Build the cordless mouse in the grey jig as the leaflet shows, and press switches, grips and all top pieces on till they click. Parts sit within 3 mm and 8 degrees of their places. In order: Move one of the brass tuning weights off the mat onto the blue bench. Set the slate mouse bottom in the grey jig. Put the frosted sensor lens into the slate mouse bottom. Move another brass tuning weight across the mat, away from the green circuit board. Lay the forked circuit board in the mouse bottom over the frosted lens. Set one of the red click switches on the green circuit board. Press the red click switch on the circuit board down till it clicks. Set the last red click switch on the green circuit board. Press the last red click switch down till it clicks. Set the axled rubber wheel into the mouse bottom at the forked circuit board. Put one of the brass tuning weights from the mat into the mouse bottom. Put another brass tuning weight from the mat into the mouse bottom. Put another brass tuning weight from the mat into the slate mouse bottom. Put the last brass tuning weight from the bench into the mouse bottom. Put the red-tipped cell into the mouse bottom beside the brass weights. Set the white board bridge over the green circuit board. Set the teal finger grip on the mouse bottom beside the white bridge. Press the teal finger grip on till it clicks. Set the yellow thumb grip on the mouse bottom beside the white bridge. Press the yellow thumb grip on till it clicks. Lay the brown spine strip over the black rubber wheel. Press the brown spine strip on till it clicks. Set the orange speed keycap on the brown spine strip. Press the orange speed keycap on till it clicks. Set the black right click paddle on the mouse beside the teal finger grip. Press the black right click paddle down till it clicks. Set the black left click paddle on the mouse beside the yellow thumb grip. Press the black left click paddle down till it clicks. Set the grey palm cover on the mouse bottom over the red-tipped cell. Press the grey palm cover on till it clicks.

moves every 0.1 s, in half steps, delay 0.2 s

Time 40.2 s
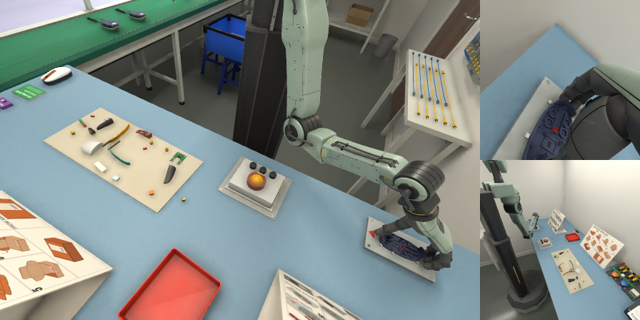C550 R634643308497600495588500453115t520487648i527622649m505621650r484615645e565615389

Rt500499500i501500500m500501500
Ri501500500r500501500
Ri500501500m500501500r500502500
Rt500499500m500501500
Rt500497498i499502499m500503500r500504500
Rt500493496i499507497m500508497r500509500
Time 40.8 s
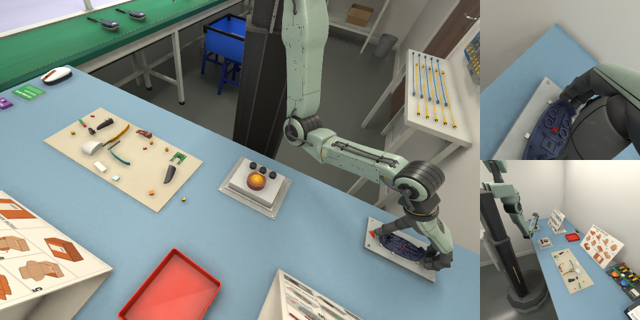C550 R634643308497600495588500453115t520485647i528624649m505622650r484617645e565615389

Rt500494496i500509496m500509496r500513498
Rt500498498i500506497r500512496
Rt500501500
hold
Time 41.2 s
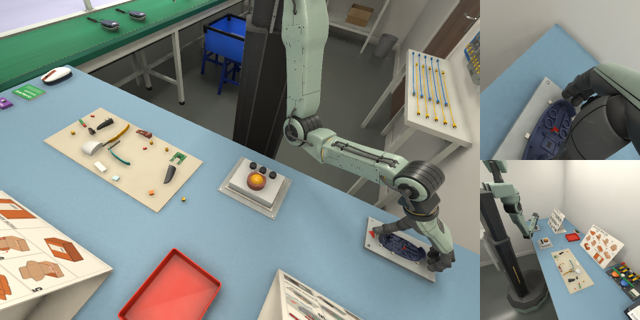C550 R634643308497600495588500453115t520478643i527632646m505631647r484628644e565615389

Rm500501500
hold
hold
R500496500
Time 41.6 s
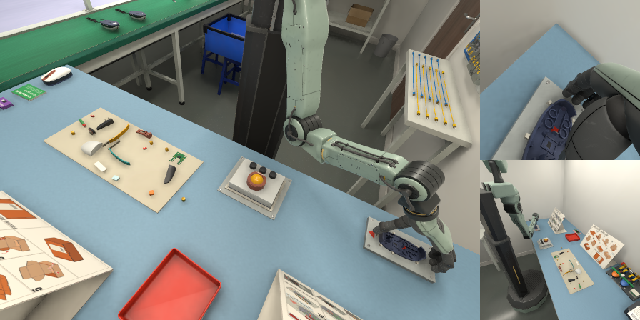C550 R634643308497600495588500453115t520480644i527632645m505633646r484633642e565615389

R500488500
R500474500
R500462500
R500472500
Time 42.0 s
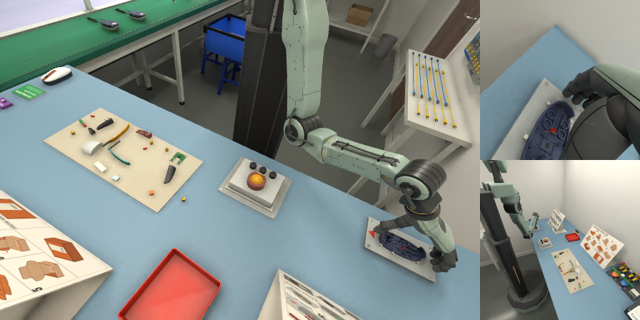C550 R634642308497600495588500453115t520480643i527632645m505633646r484633642e565614389

R498492501501500502500
hold
R500500500
hold
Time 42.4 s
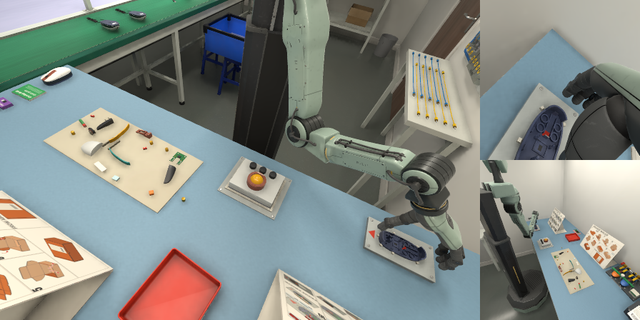C550 R634637308497600495588501453115t520480643i527632645m505633646r484633642e566614387

Rt500501501i499499501m500492501r500498500
Rt500503502i496497502m500464497r499474502
Rt500505503i494494502m501435475r500436487
Rt500506503i494493502m502434451r502426457
Rm502461454r503448441
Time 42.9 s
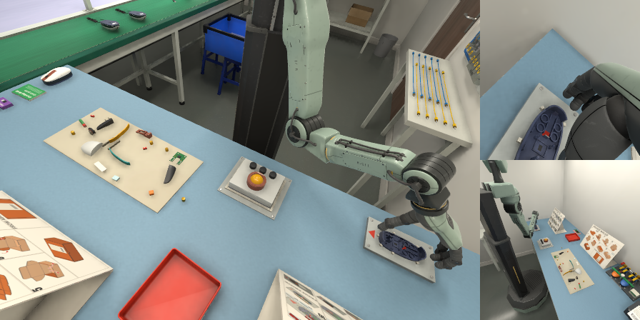C550 R634637308496600495588501453115t520481644i526632646m505619647r484625643e566614387

Rr503480458
Rm501497492r501496483
Rm501499494r500499493
Rr500500495
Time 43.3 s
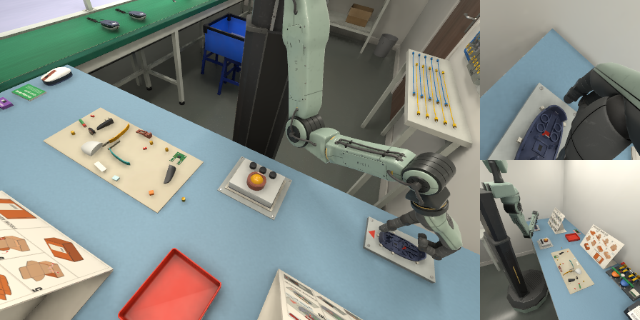C550 R634637308496600495588501453084t520487647i520625648m507554596r486549587e566614387

hold
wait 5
R500498500
R500486500e500486500
R500470500e500470500
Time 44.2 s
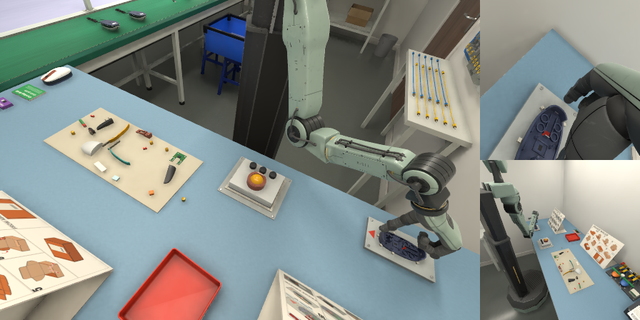C550 R634637308496600495588501453083t520487647i520625648m508553590r487548580e566614387

R500458500e500460500
R500460500e500460500
R500470500e499466503
R500486500
